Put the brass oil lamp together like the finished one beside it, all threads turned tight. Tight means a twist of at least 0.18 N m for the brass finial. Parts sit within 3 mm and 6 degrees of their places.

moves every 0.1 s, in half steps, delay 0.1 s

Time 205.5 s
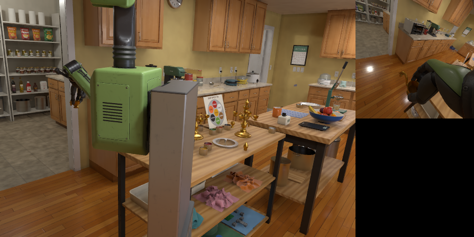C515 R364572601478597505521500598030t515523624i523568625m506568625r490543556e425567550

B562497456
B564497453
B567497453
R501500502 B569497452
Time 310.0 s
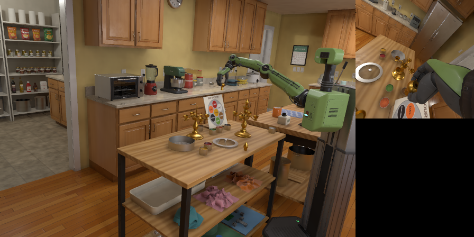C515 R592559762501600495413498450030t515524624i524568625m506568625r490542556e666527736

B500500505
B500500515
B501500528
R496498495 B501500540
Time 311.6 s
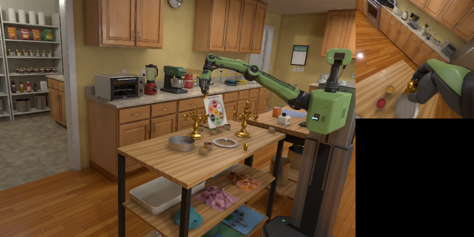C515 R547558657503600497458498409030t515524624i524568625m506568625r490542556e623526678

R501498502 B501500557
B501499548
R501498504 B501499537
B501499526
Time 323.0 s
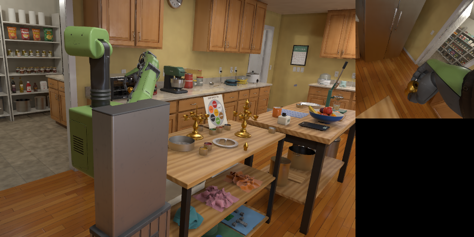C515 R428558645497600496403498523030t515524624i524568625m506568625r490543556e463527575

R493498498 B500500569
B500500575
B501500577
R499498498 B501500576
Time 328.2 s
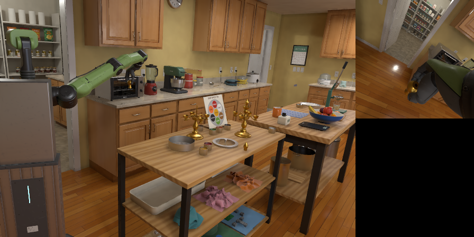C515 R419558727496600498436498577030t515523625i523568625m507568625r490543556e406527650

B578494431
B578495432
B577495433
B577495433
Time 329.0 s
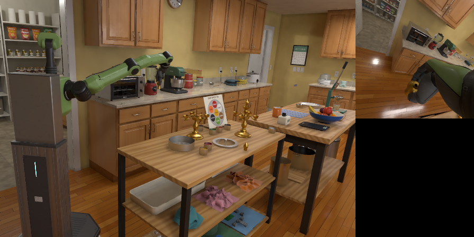C515 R472559737495600500472498596030t515523625i523568625m507568625r490543556e429527672

B568496440
B565496443
R500498500 B563497445
B561497447
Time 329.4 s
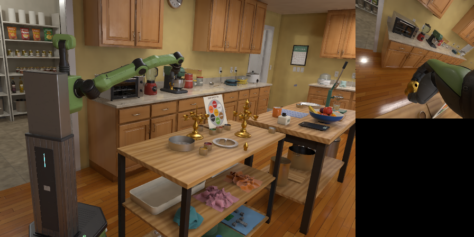C515 R495558735495600501490498599030t515523625i523568625m507568625r490543556e441527678

B558497450
B555498451
B551498456
B549498458
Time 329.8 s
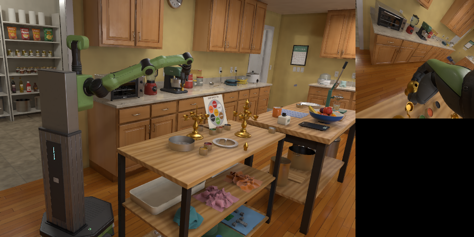C515 R515558730496600502505498600030t515523625i523568625m507568625r490543556e452527682

B546498459
B543499463
R498498501 B539499467
B535499470
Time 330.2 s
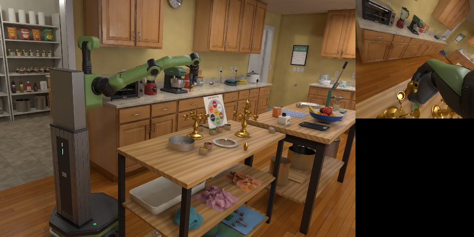C515 R529558723496600502518498598030t515523625i523568625m507568625r490543556e462527684

B531499472
B528499476
B524500479
R498498501 B521500483
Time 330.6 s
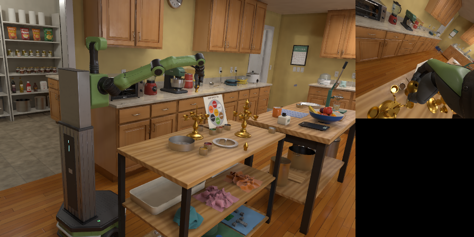C515 R539558718496600503526498596030t515523625i523568625m507568625r490543556e468527684

R498498504 B517500486
B513500488
B508500491
B504500494
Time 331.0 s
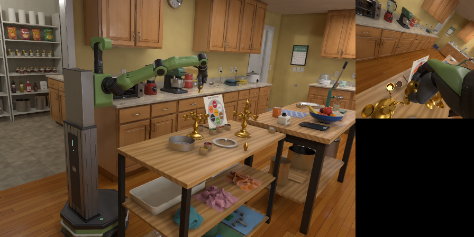C515 R544558716496600503530498595030t515523625i523568625m507568625r490543556e472527685

Rt503515496i500493498m499493497
hold
hold
hold
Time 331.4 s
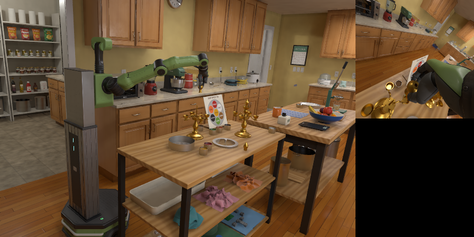C515 R545558715496600503531498595030t516523624i524568625m506568625r490543556e473527685

Rt500514497i499492498m500494498
hold
hold
hold
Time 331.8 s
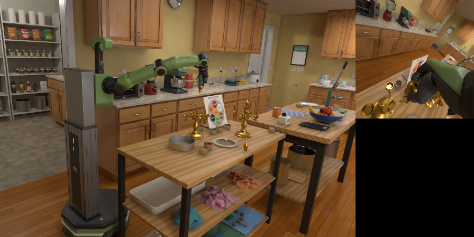C515 R545558715496600503531498595030t516523624i524568625m506567625r490543556e473527685

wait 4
R497496502
hold
hold
hold
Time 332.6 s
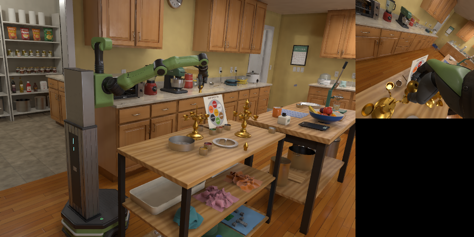C515 R545558715496600503531498595030t516523624i524568625m506567625r490543556e473526685

R510498503501512502500
R522504503501522502500
R522540496500512500500
R518580487499496498500
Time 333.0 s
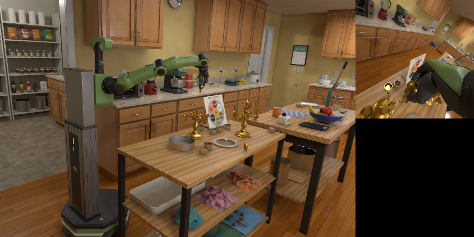C515 R547558715496600504538498592030t516523624i524568625m506567625r490543556e473527686

R511594484497492500500t499515497
R508580487496494501500
R502546496
R498516501
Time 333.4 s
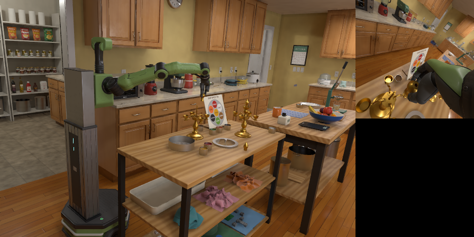C515 R550575713495600502535500594030t514523625i524568625m506568625r490543556e475532682

hold
hold
hold
hold
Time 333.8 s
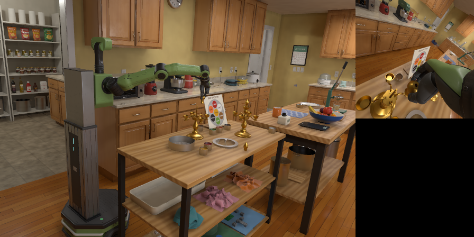C515 R549577713496600501535500594030t514523625i524568625m506568625r490543556e475533682

Rt502515496m500494498
hold
hold
hold
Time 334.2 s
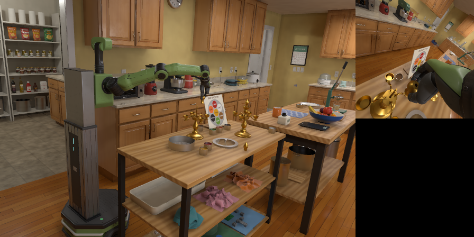C515 R549577713496600501535500594030t515524624i524568625m506568625r490543556e475533682

R484500505500486500500
R470502510498474501500
R462502513498468501500
R464504512500470500500
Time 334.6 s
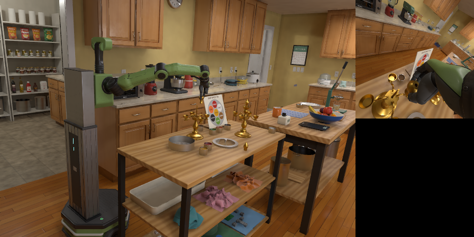C515 R547578713495600501527501596030t515523624i524568625m506568625r490543556e475532682

R473508508500476500500
R482512503500484500500
R491514502
R496514501
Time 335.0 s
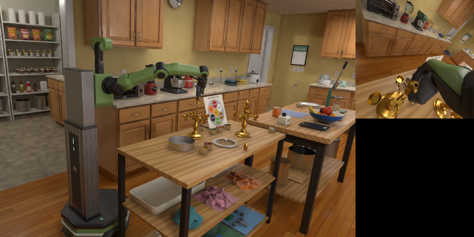C515 R541579715495600499510501600030t515523624i524568625m506568625r490543556e474531681

R498512501500498500500
R498512501
R498512501
R500512500
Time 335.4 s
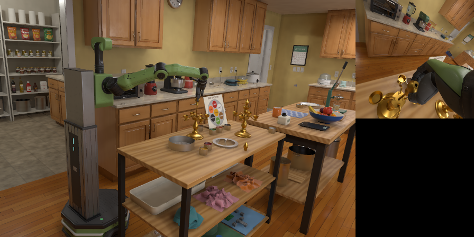C515 R541582715495600499508501600030t515523624i524568625m506568625r490543556e474532681

hold
hold
hold
R498520501
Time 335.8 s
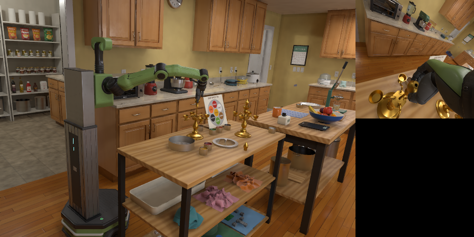C515 R541584715495600499508501600030t515523624i524568625m506568625r490543556e474532680

R498544501
R500562500500502500500
R500562500500504500500
R498554501500506500500
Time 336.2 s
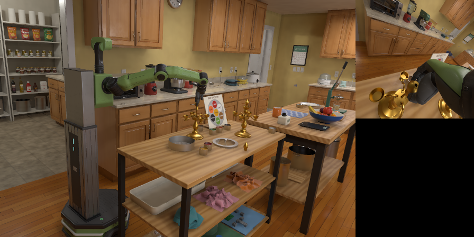C515 R541592715495600499508501600030t515523624i524568625m506568625r490543556e475534679

R498544501500506500500
R498534501500506500500
R500526503500506500500
R500520503t503515497
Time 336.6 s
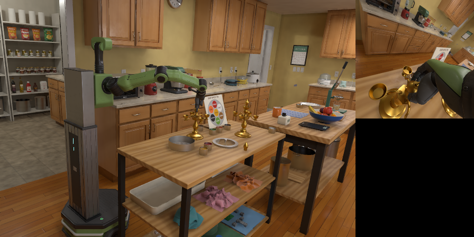C515 R541602715495600499512501599030t514523624i524568625m506568625r490543556e475537677

R498516501500504500500
R498510501
hold
hold
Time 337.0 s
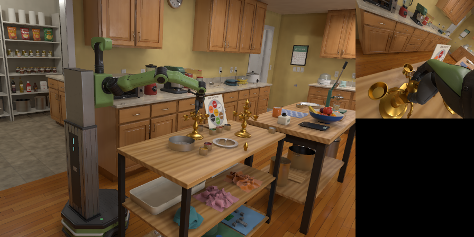C515 R541605715495600500515501599029t515523624i524568625m506567624r490543556e476538676

hold
Rt502511498i499495499m500497499
Rt500503500i500498500m500499500
Rt500499500i500501500m500501500
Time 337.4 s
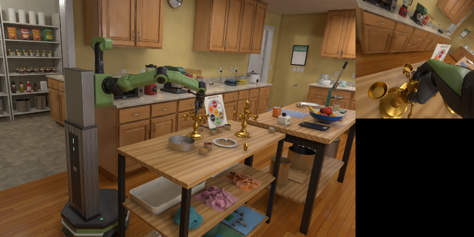C515 R541605715495600500515501599028t515524624i524567625m506567624r490543556e476538676

Rt500498500i500502500m500503500
Rt500497500i500504500m500504500
Rt501496500i500505500m500504500
Rt501490499i500511500m500511500r500498504
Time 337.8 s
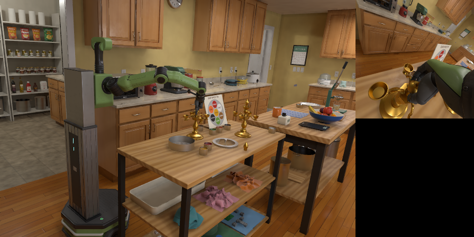C515 R541605715495600500515501599034t515521625i524569625m506570624r490543556e476538676

Rt500492500m500510501r500499505
Rt500495500r500499505
Ri500503500r500499505
Rm500501500r500499505
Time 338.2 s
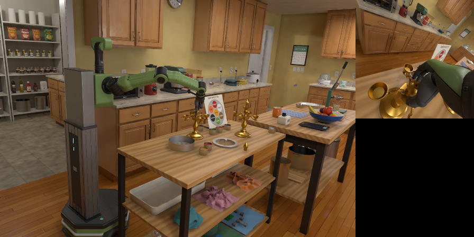C515 R541605715495600500515501599053t515512624i524580625m506580625r490542560e476538676

Rr500499504
hold
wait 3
R500498500
R504486499500502500500
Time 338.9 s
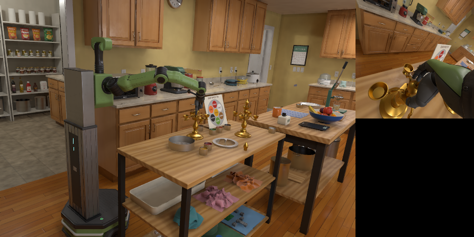C515 R541605715495600500515501599054t515512624i524581625m506581625r490540566e476538676

R512472499500506500500
R520460497500514500500
R529454496500520500500
R534454495500526500500
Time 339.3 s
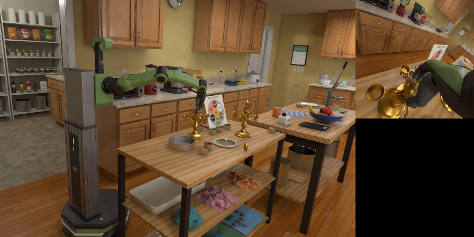C515 R543601715495600500520501598054t515512624i524581625m506581625r490540566e476537677

R534462495500528500500
R523478498500518500500
R510492500500508500500
hold
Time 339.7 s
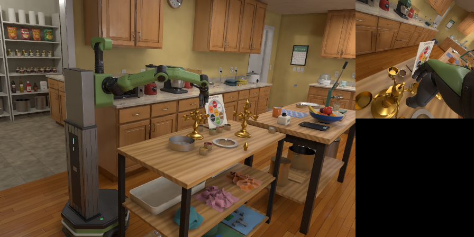C515 R549593714495600501536501593054t515512624i524581625m506581625r490540566e476536679

R500500500
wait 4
Ri500501500m500499500
Rt500494501i498507502m499490497
Rt500486501i495515501m499471479
Rt500480499i494517499m500465460
